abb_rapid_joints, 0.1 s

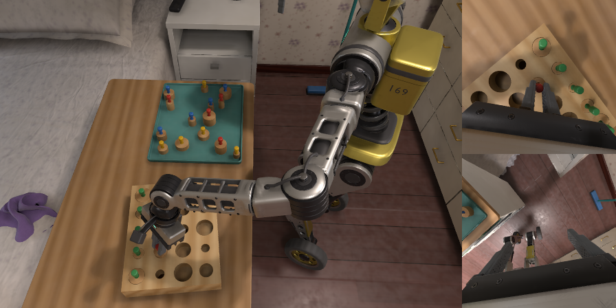R joints -26 132 30 115 124 -73 40, 379 -270 250, 0 0 -100, 0 -100 0, 110. L joints 83 95 -97 81 -103 67 -120, 330 672 85, 11 29 -95, 94 -34 0, 14. Torso joints 418. Base. Camera 13 878 923, 28 -53 -80, -89 -46 -1
T_ROB_R: MoveAbsJ [-25.7,132.0,30.1,114.8,123.7,-73.2,40.2], vmax, fine, tool0;
T_ROB_R: g_MoveTo 110.0;
T_ROB_L: MoveAbsJ [83.0,95.2,-96.9,80.9,-103.1,66.7,-119.7], vmax, fine, tool0;
T_ROB_L: g_MoveTo 14.2;
Set_torso [418.4];
Set_base [0.0,0.0,0.0];

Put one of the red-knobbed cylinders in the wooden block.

T_ROB_L: MoveAbsJ [82.1,94.8,-97.7,80.5,-102.9,65.0,-119.3], vmax, fine, tool0;
T_ROB_L: g_MoveTo 0.2;
Set_base [0.0,0.1,0.0];
